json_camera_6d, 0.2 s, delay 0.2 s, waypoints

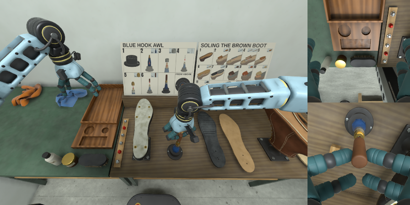R 103 135 504, 0 67 74, -94 25 -22, 12, tips 19 -13 109, 19 15 109, -19 12 107, -19 -11 108. L -304 -51 498, 0 67 74, 100 1 -1, 112, tips 19 66 131, 19 -66 131, -19 -66 131, -19 66 131. Base. Camera 624, 0 -67 -74
{"right": {"position": [0.103, 0.135, 0.504], "rotation": [0.333, 0.700, -0.632, -0.943, 0.248, -0.223], "gripper": 0.012, "thumb": [0.019, -0.013, 0.109], "index": [0.019, 0.015, 0.109], "middle": [-0.019, 0.012, 0.107], "ring": [-0.019, -0.011, 0.108]}, "left": {"position": [-0.304, -0.051, 0.498], "rotation": [0.020, -0.743, 0.669, 1.000, 0.014, -0.014], "gripper": 0.112, "thumb": [0.019, 0.066, 0.131], "index": [0.019, -0.066, 0.131], "middle": [-0.019, -0.066, 0.131], "ring": [-0.019, 0.066, 0.131]}, "base": [0.000, 0.000, 0.000]}

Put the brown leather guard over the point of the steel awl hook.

{"right": {"position": [0.103, 0.146, 0.516], "rotation": [0.334, 0.701, -0.630, -0.943, 0.248, -0.223], "gripper": 0.000, "thumb": [0.019, -0.011, 0.108], "index": [0.019, 0.011, 0.107], "middle": [-0.019, 0.012, 0.108], "ring": [-0.019, -0.011, 0.108]}, "left": {"position": [-0.304, -0.051, 0.499], "rotation": [0.019, -0.744, 0.668, 1.000, 0.014, -0.013], "gripper": 0.112, "thumb": [0.019, 0.066, 0.131], "index": [0.019, -0.066, 0.131], "middle": [-0.019, -0.066, 0.131], "ring": [-0.019, 0.066, 0.131]}, "base": [0.001, 0.001, 0.000]}
